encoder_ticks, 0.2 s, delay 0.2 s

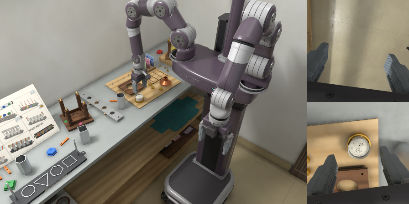R joints 77 39 51 96 -1 -7 13, 118 -444 114, 0 0 -100, 100 0 0, 71. L joints 3 13 28 110 0 29 -3, 389 208 332, 0 0 -100, 0 100 0, 94. Torso joints 899. Base. Camera 1034 479 1108, -57 -51 -65, -66 75 -1
2928,2490,2633,3144,2039,1973,2198,71,2086,2197,2363,3298,2046,2383,2011,94,899,0,0,2048

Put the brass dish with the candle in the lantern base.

2928,2502,2632,3133,2041,1973,2197,71,2086,2196,2363,3298,2047,2383,2011,94,899,0,0,2048
